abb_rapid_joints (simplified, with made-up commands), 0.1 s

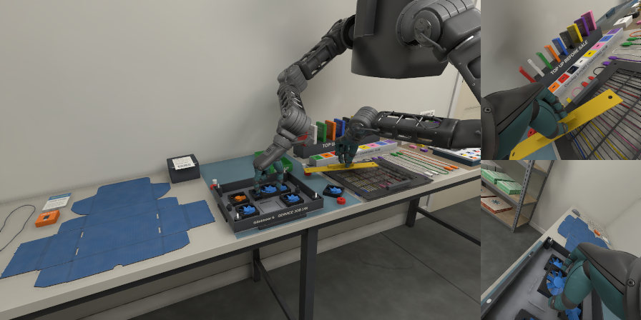R joints 58 -11 -94 64 23 -67 77, 498 208 880, 0 -1 -100, 98 22 0, 37, tips 15 11 124, 14 80 125, 6 45 62, -10 43 56. L joints -20 45 -42 136 39 -58 -41, 160 63 865, 0 -3 -100, 1 100 -3, 7, tips 14 -35 124, 23 -57 125, 6 -58 125, -10 -43 56. Torso joints 452. Base. Camera 657 942 1292, -10 -92 -38, -99 13 -6
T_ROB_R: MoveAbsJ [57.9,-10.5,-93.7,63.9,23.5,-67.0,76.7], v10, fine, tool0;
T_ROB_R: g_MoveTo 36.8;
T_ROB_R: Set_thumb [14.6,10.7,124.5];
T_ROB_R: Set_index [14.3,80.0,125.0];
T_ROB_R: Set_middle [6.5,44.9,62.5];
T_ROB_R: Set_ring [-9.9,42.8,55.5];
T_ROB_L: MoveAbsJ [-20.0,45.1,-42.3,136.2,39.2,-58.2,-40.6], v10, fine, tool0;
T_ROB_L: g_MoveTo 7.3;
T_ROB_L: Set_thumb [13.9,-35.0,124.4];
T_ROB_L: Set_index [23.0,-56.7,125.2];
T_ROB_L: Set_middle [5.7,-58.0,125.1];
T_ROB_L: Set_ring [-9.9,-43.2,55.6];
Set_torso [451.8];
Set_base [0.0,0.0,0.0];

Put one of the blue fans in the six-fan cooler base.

T_ROB_R: MoveAbsJ [57.6,-10.8,-93.8,63.4,23.2,-66.7,76.8], v20, fine, tool0;
T_ROB_R: g_MoveTo 21.2;
T_ROB_R: Set_thumb [15.7,29.2,122.2];
T_ROB_R: Set_index [16.2,62.4,122.2];
T_ROB_R: Set_middle [6.5,44.9,62.4];
T_ROB_R: Set_ring [-9.9,42.9,55.4];
T_ROB_L: g_MoveTo 0.0;
T_ROB_L: Set_thumb [16.0,-49.1,120.2];
T_ROB_L: Set_index [22.0,-48.0,122.0];
T_ROB_L: Set_middle [5.3,-51.9,122.0];
T_ROB_L: Set_ring [-9.9,-42.8,56.0];
Set_base [0.2,0.0,0.0];
